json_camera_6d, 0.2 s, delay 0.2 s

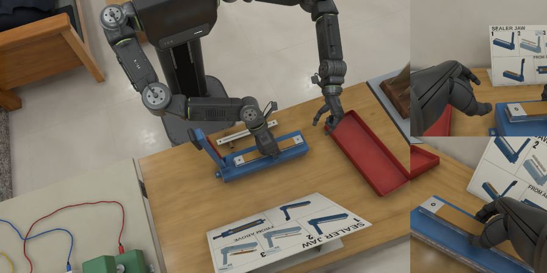R 247 41 1039, 37 28 89, 32 86 -41, 27, tips 13 20 105, 20 59 106, 5 60 105, -8 34 56, -18 33 50. L 401 -29 1001, -41 79 45, -52 -61 60, 27, tips 13 -12 104, 13 -66 106, 5 -37 62, -9 -34 55, -18 -33 50. Base. Camera 1068, -8 -40 -91
{"right": {"position": [0.247, 0.041, 1.039], "rotation": [0.872, -0.434, -0.228, 0.320, 0.856, -0.405], "gripper": 0.027, "thumb": [0.013, 0.020, 0.105], "index": [0.020, 0.059, 0.106], "middle": [0.005, 0.060, 0.105], "ring": [-0.008, 0.034, 0.056], "little": [-0.018, 0.033, 0.050]}, "left": {"position": [0.401, -0.029, 1.001], "rotation": [-0.748, -0.014, -0.663, -0.519, -0.611, 0.598], "gripper": 0.027, "thumb": [0.013, -0.012, 0.104], "index": [0.013, -0.066, 0.106], "middle": [0.005, -0.037, 0.062], "ring": [-0.009, -0.034, 0.055], "little": [-0.018, -0.033, 0.050]}, "base": [0.000, 0.000, 0.000]}

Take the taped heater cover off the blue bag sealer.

{"right": {"position": [0.247, 0.039, 1.038], "rotation": [0.872, -0.433, -0.229, 0.319, 0.857, -0.404], "gripper": 0.008, "thumb": [0.017, 0.057, 0.087], "index": [0.017, 0.036, 0.097], "middle": [0.004, 0.039, 0.096], "ring": [-0.008, 0.034, 0.051], "little": [-0.017, 0.033, 0.047]}, "left": {"position": [0.401, -0.030, 1.001], "rotation": [-0.748, -0.016, -0.664, -0.518, -0.611, 0.599], "gripper": 0.027, "thumb": [0.012, -0.012, 0.105], "index": [0.012, -0.067, 0.106], "middle": [0.005, -0.037, 0.062], "ring": [-0.009, -0.034, 0.056], "little": [-0.018, -0.033, 0.050]}, "base": [0.000, 0.000, 0.000]}
